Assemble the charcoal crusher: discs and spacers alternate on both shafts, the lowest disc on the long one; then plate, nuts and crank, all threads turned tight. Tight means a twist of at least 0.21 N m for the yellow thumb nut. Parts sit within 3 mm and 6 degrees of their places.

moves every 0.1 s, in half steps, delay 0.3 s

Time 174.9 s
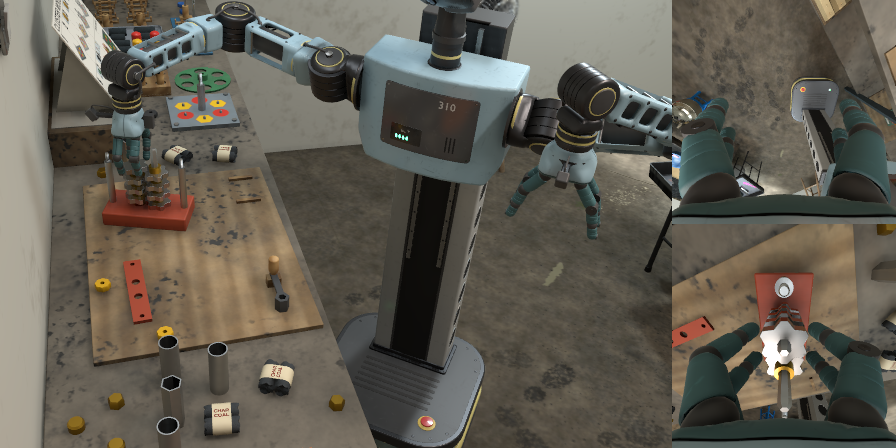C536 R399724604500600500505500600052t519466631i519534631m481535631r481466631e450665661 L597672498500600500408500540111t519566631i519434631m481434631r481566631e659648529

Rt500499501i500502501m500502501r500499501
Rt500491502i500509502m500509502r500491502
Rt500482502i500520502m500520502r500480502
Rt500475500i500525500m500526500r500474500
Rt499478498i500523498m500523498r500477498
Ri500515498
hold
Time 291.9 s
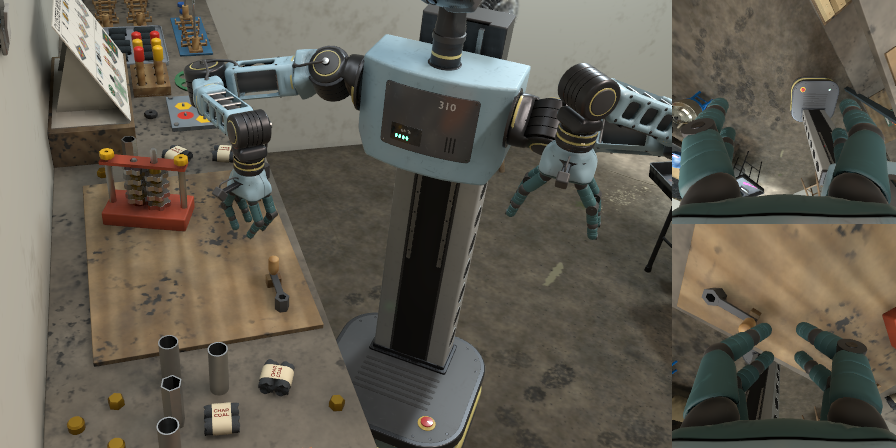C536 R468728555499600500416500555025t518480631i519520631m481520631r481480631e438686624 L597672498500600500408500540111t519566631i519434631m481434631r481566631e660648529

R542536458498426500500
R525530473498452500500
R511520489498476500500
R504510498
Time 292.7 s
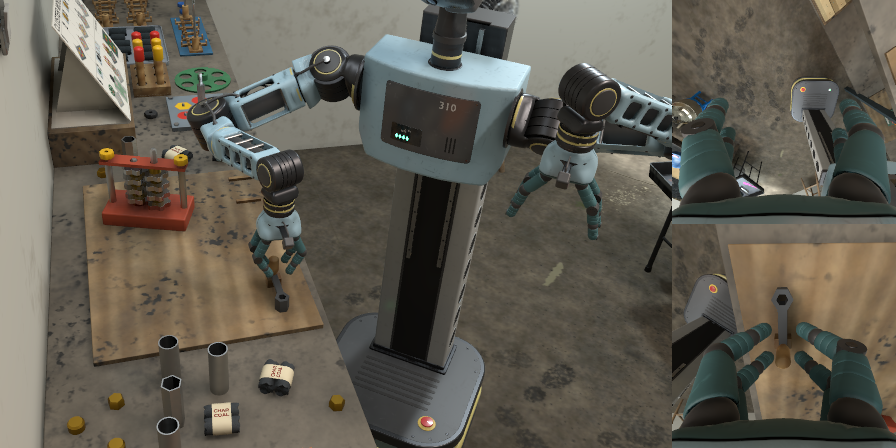C536 R482739540499600500404499471025t518480631i519520631m481520631r481480631e444697605 L597672498500600500408500540111t519566631i519434631m481434631r481566631e660648529

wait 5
R500532502500500498500
R500562502
R500574502
R500558502t500505500i500495500m500495500r500505500
R500536502
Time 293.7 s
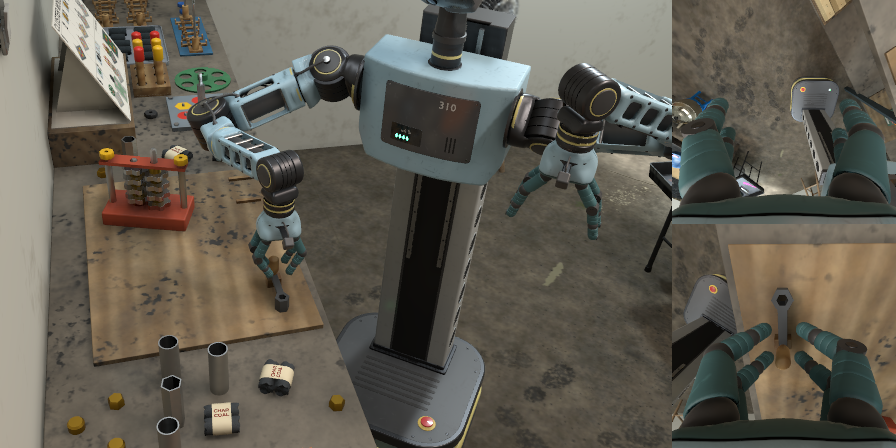C536 R482740540500600500404499471025t518480631i519520631m481520631r481480631e444697605 L597672498500600500408500540111t519566631i519434631m481434631r481566631e660648529

R500518502500500500500t500505500i500495500m500495500r500505500
R502508502t500505500i500495500m500495500r500505500
Rt500505500i500495500m500495500r500505500
Rt500505500i500495500m500495500r500505500
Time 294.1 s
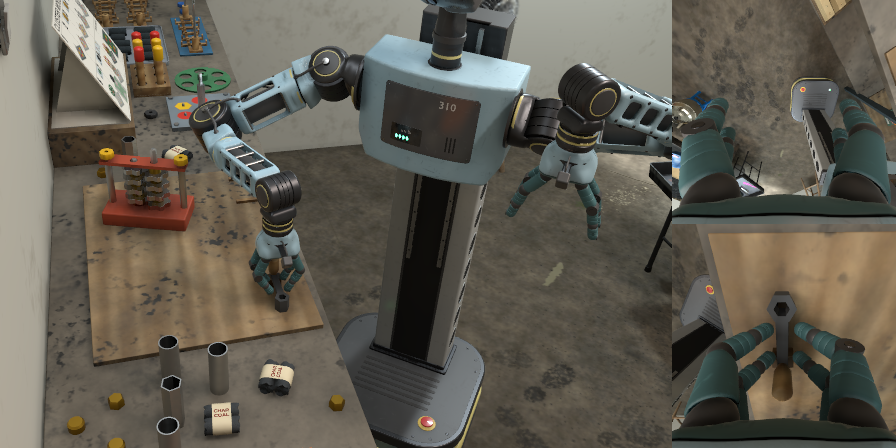C536 R482751540500600500404500471019t518483631i519518631m481517631r481483631e445700607 L597672498500600500408500540111t519566631i519434631m481434631r481566631e660648529

Rt500507497i500489496m500489496r500511496
Rt500514493i500478489m500478489r500522489
Rt500516492i500475486m500475486r500525486
Rt500514493i500478488m500478488r500522488
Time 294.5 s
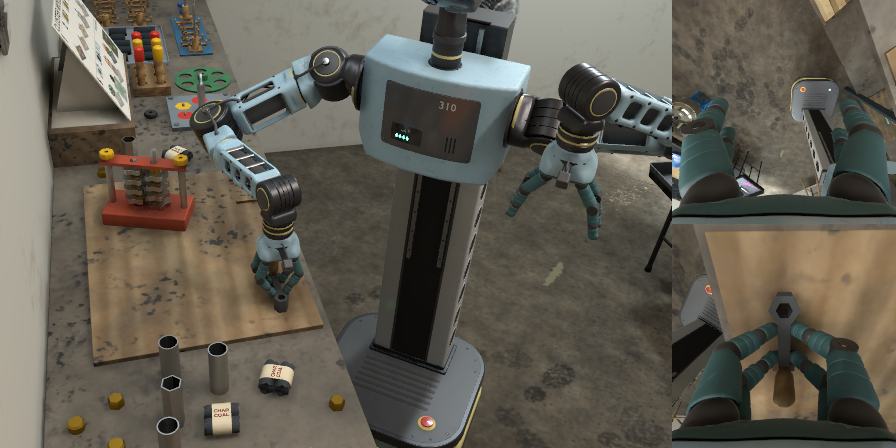C536 R483752540500600500404500471011t518487632i519514632m481514632r481486632e445701606 L597672498500600500408500540111t519566631i519434631m481434631r481566631e660648529

R498494504500502500500i500477488m500477488r500522488
R491464511500512500500m500477487r500523487
R477432521500530500500t500515492i500475486m500475486r500524486
R458416540500556500500t501516492i500474485m500474485r500526485
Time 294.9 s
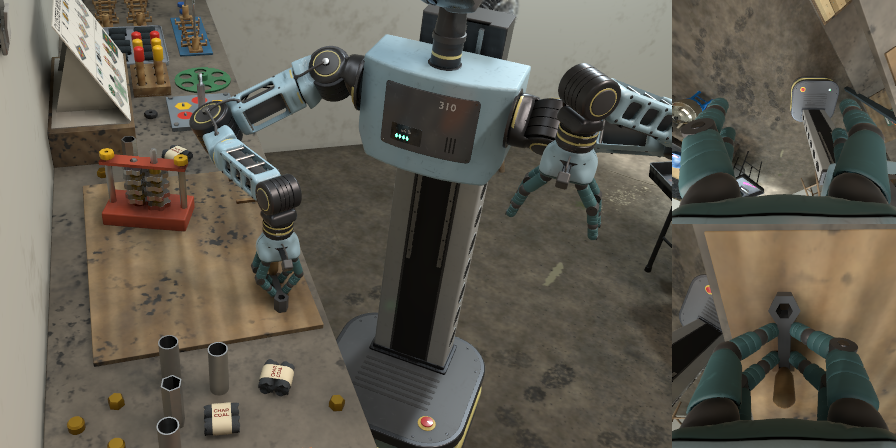C536 R482752540500600500404500471008t518488631i519513631m481512631r481488631e445701606 L597672498500600500408500540111t519566631i519434631m481434631r481566631e660648529

R441420559500582500500t501517491i500473484m500473484r500527484
R428430572500600500500t500518491i500472483m500471483r500528483
R422436578500610500500i500471483m500471482
R418440580502614500500r500529483
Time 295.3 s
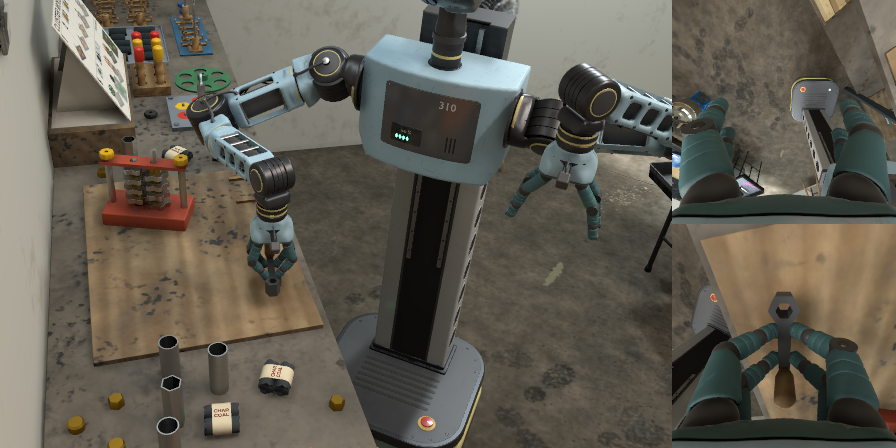C536 R478742544500600500400500491008t518488630i519512631m481512631r481488631e443697610 L597672498500600500408500540111t519566631i519434631m481434631r481566631e660648529

R418442580502616500500
R416442581502616500500
R418440580502616500500
R418440580502616500500
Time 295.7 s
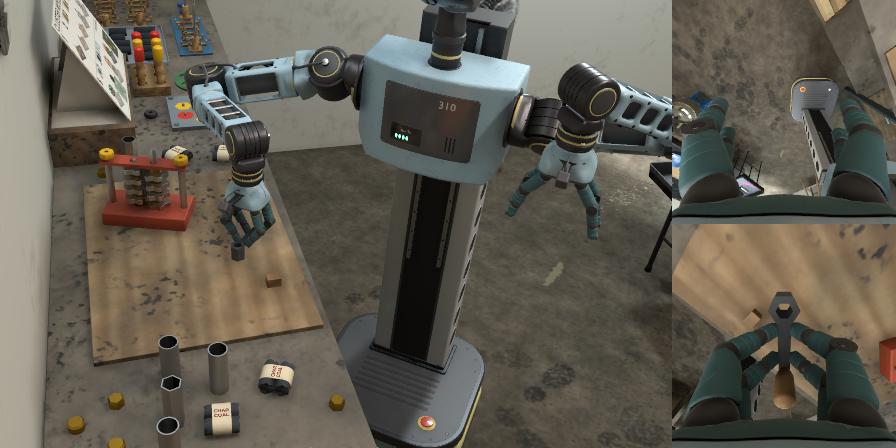C536 R465731556501600499414501551008t518489630i519512631m481512631r481488631e439687626 L597672498500600500408500540111t519566631i519434631m481434631r481566631e660648529

R418440580502616502500e539412590
R418442580500616502500e546424580
R418442580500616502500e548440570
R420442580500614500500
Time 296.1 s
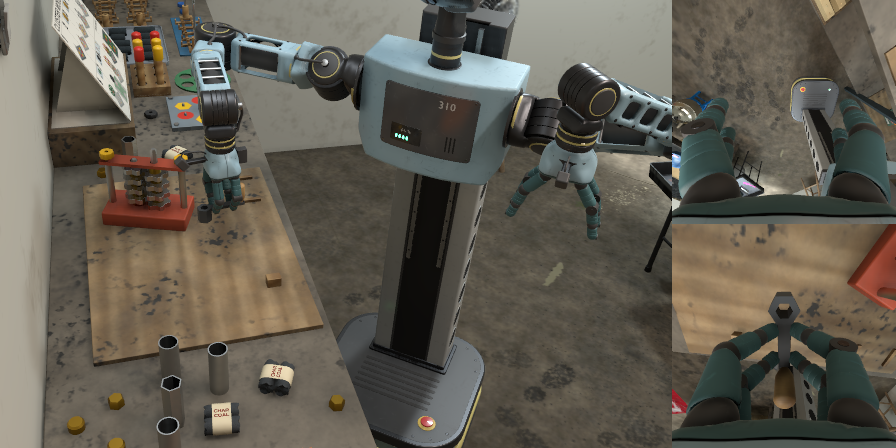C536 R451722569501600500466500594008t518489630i519512631m481512631r481488631e441670644 L597672498500600500408500540111t519566631i519434631m481434631r481566631e660648529

R420444580502614500500
R420448580502612500500
R424452576502608500500
R435460565500592500500
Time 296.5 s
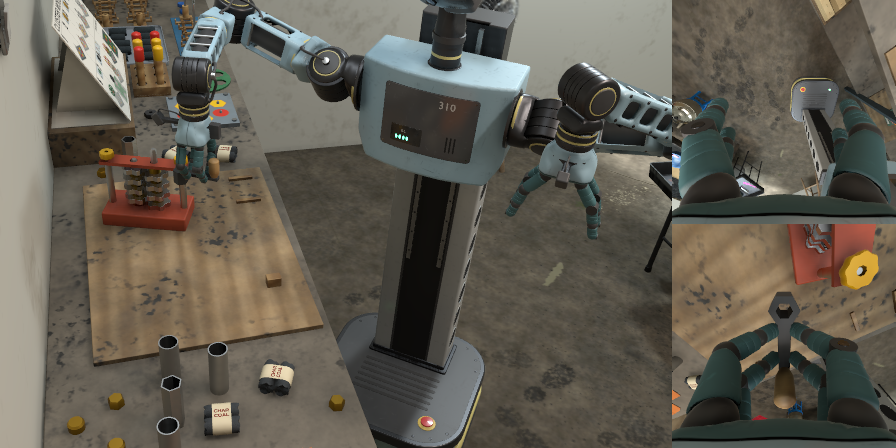C536 R436712582500600499533501594008t518489630i519512631m481512631r481488631e449658657 L597672498500600500408500540111t519566631i519434631m481434631r481566631e659648529

R451470551500574500500
R470480534502546502500
R485490517502524502500
R496494506
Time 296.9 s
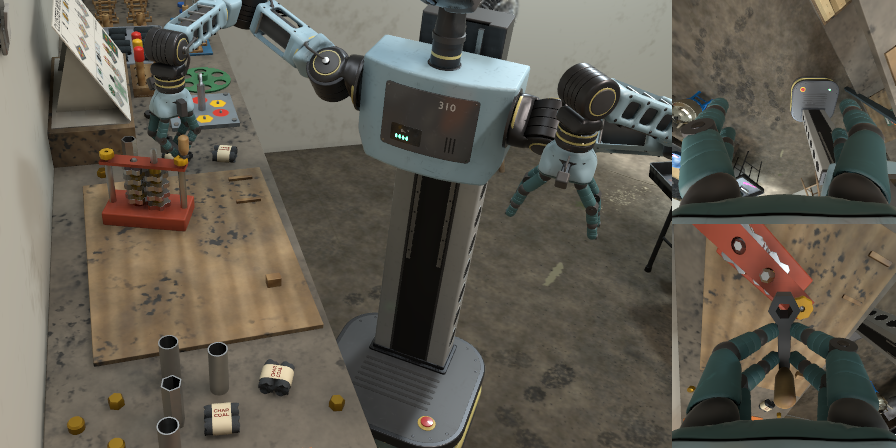C536 R423705594501600499581500559008t518489630i519512631m481512631r481488631e456652663 L597672498500600500408500540111t519566631i519434631m481434631r481566631e659648529

hold
hold
R502498502
hold
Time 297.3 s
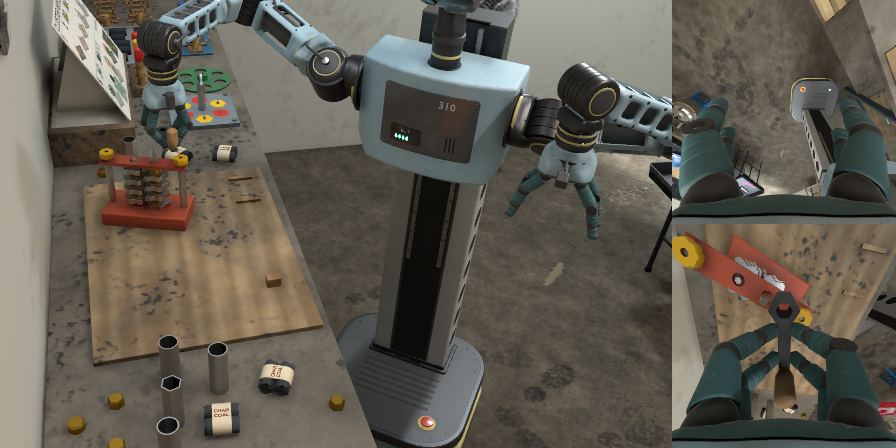C536 R420703597500600500589500545008t518489630i519512631m481512631r481488631e457650664 L597672498500600500408500540111t519566631i519434631m481434631r481566631e659648529

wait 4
R504498500
hold
hold
hold
R490498495
R477498489500502500500
R469500486
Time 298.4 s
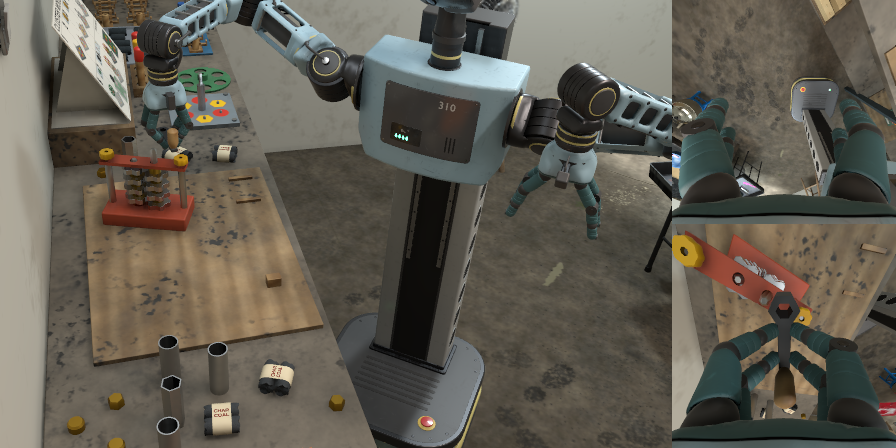C536 R420703597500600500589500546008t518489630i519512631m481512631r481488631e457650664 L597672498500600500408500540111t519566631i519434631m481434631r481566631e659648529

R473504487
R484510493
R494514498
R500518500
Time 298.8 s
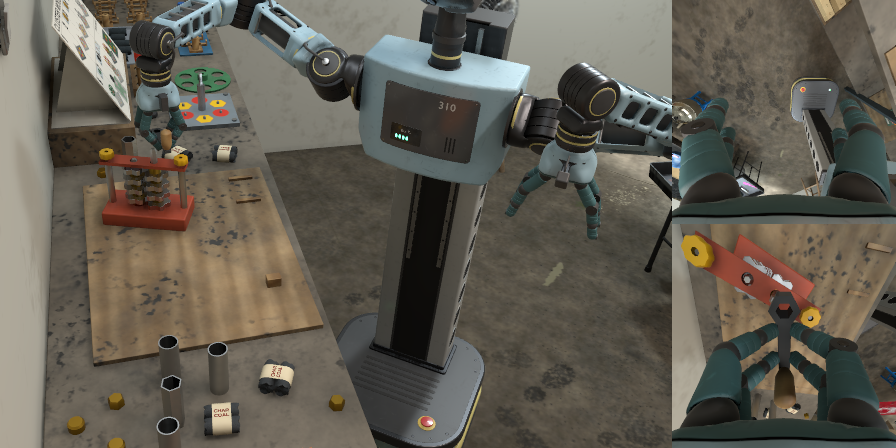C536 R417703595500600500589500545008t518489630i519512631m481512631r481488631e455651662 L597672498500600500408500540111t519566631i519434631m481434631r481566631e659648529

R502522502t500517492i500471482r500529482
R502528502
R502532500
R502532502
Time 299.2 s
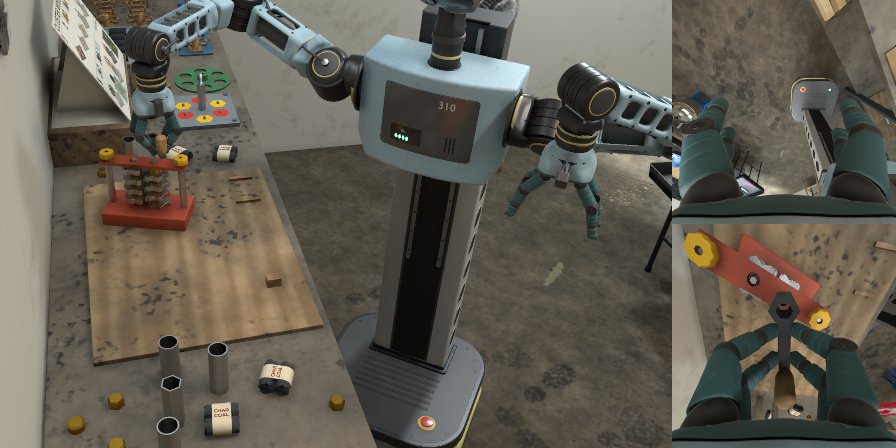C536 R415706594500600500589500545008t518489630i519512631m481512631r481488631e453652661 L597672498500600500408500540111t519566631i519434631m481434631r481566631e659648529

R504528502
R504522502
R504514500t500513494i500478488m500477487r500523488
R502508500t500505499i500492497m500492497r500508497
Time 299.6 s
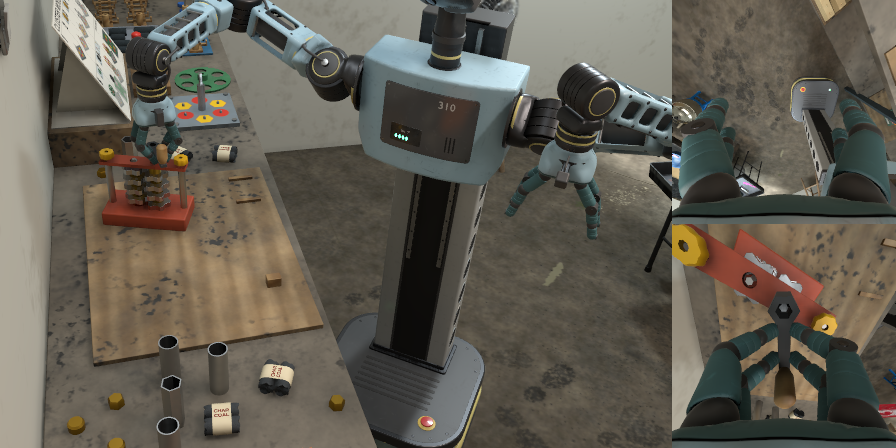C536 R415712594500600500589500545008t518488630i519512630m481512631r481488631e453652661 L597672498500600500408500540111t519566631i519434631m481434631r481566631e659648529

Rt500499500i500501500m500501500r500499500
R502500502t500497500i500503500m500503500r500497500
Rt500495500i500505500m500505500r500495500
Rt500494500i500506500m500506500r500493500
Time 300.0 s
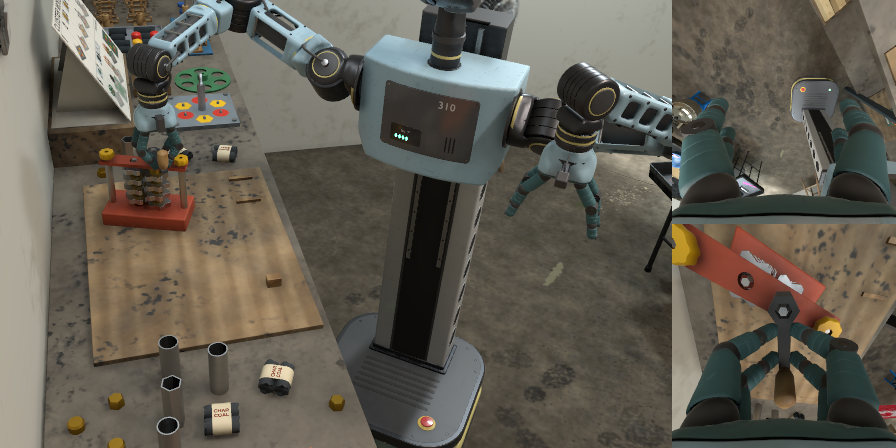C536 R415715594500600500589500545009t518487631i519513631m481513631r481487631e453652660 L597672498500600500408500540111t519566631i519434631m481434631r481566631e659648529

Rr500495500
hold
hold
hold
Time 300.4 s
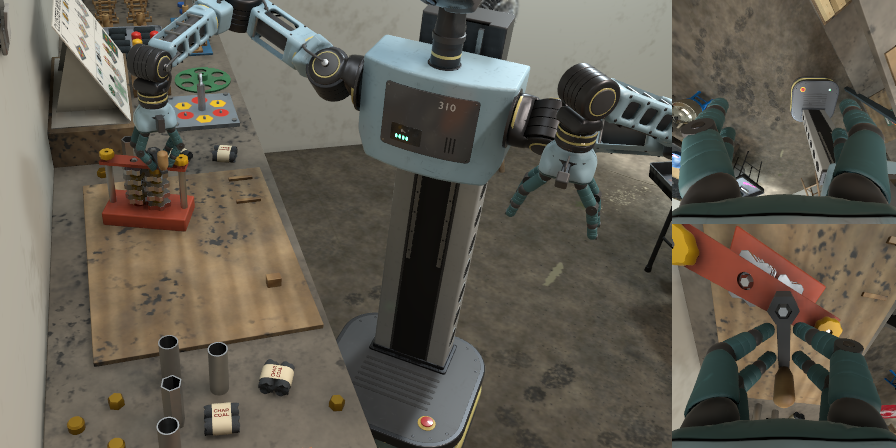C536 R415715594500600500589500545020t518482631i519518631m481518631r481482631e453652660 L597672498500600500408500540111t519566631i519434631m481434631r481566631e659648529

R502456502t500494500i500506500m500506500r500494500e500504502
R504414508t500482500i500518500m500518500r500482500
R509392526t500478500i500522500m500522500r500478500
R519404547
R528432579
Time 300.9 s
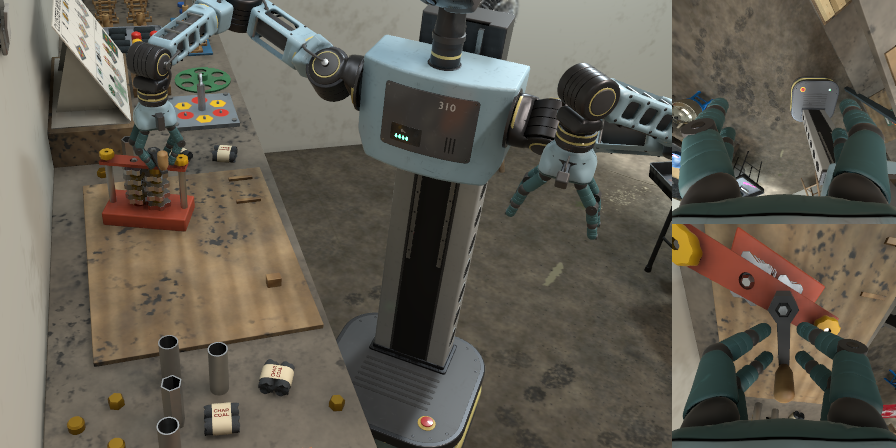C536 R415712594500600500589500545030t518477631i519523631m481523631r481478631e453652661 L597672498500600500408500540111t519566631i519434631m481434631r481566631e659648529

R538456604
R542472622
R547478630e604496571
R547482632e604510565
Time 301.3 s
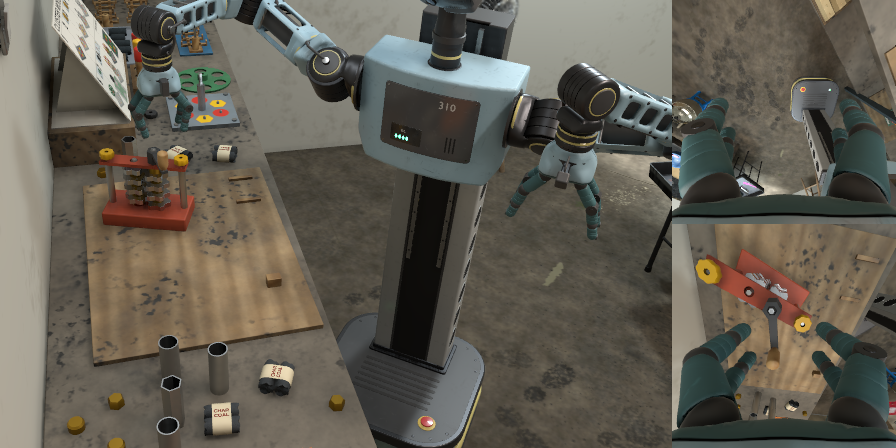C536 R418697603499600500589501545068t518458631i519542631m481542631r481458631e458649665 L597672498500600500408500540111t519566631i519434631m481434631r481566631e659648529

R545484628e595536561
R540486612e579542548
R533490590e556548535
R521494561e531542522
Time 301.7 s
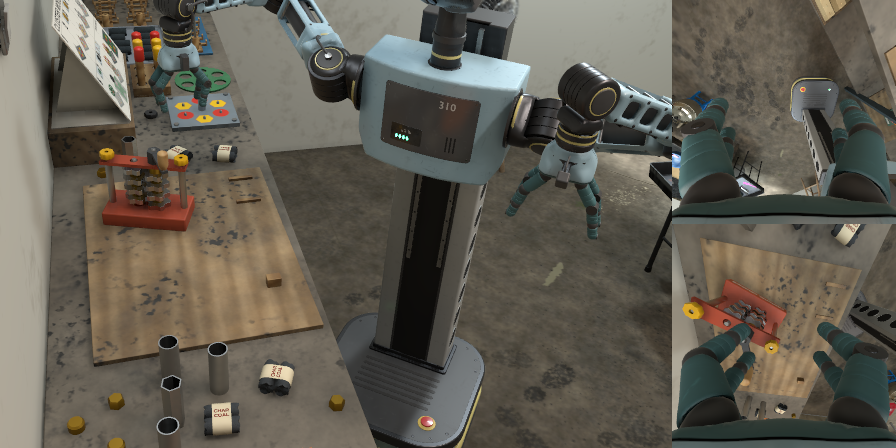C536 R425693624499600499589501545069t518457631i519543631m481543631r481458631e476648678 L597672498500600500408500540111t519566631i519434631m481434631r481566631e659648529

R512496533
hold
hold
hold
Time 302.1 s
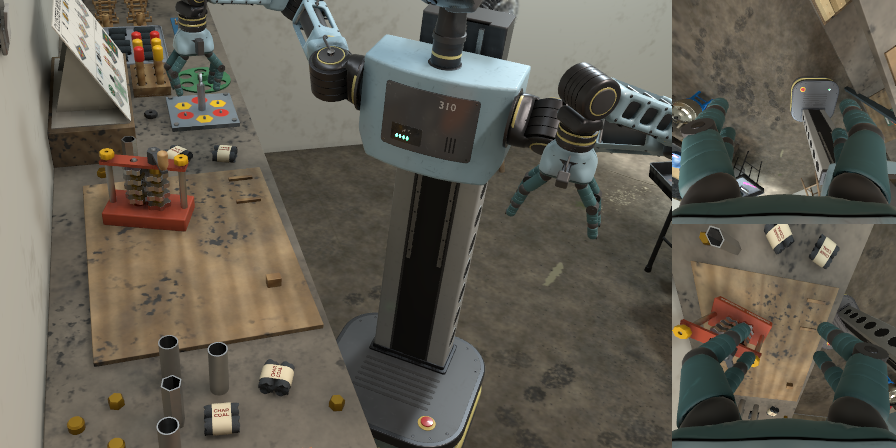C536 R429691639499600499589501545069t518457631i519543631m481543631r481458631e487655685 L597672498500600500408500540111t519566631i519434631m481434631r481566631e659648529

hold
hold
hold
hold
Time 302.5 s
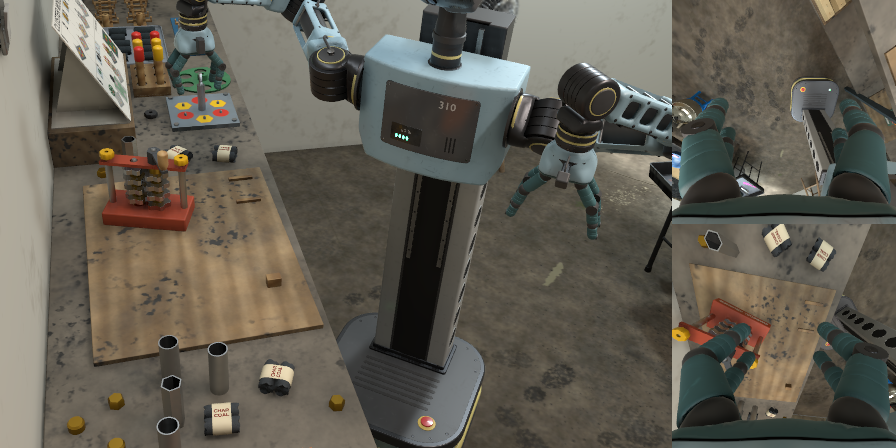C536 R430691639500600500589500545069t518457631i519543631m481543631r481458631e487657686 L597672498500600500408500540111t519566631i519434631m481434631r481566631e659648529

hold
hold
hold
hold
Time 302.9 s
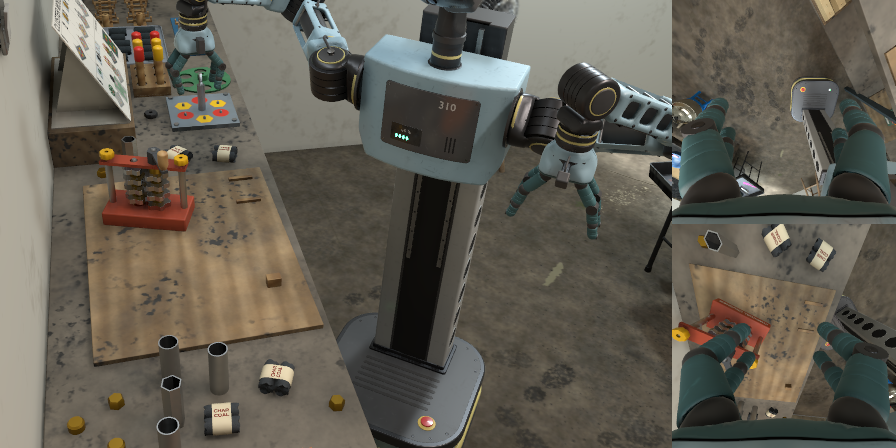C536 R430691640500600500589500545069t518457631i519543631m481543631r481458631e487657686 L597672498500600500408500540111t519566631i519434631m481434631r481566631e659648529

done
